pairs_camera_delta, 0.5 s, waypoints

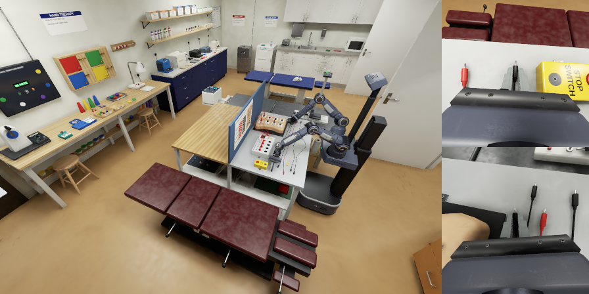R 873 -309 2294, 12 9 99, 99 9 -12, 11. L 474 206 1692, -31 95 -2, -89 -28 35, 11. Base. Camera 1270, -2 -76 -64

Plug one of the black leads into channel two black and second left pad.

R: position x=-65 y=-146 z=-111 rotation rx=-22.2 ry=-0.3 rz=+21.9 grip=-11 | L: position x=-31 y=-170 z=-84 rotation rx=+28.2 ry=-8.3 rz=-9.5 grip=-11 | base forward=+0 left=+0 turn_left=+0.0
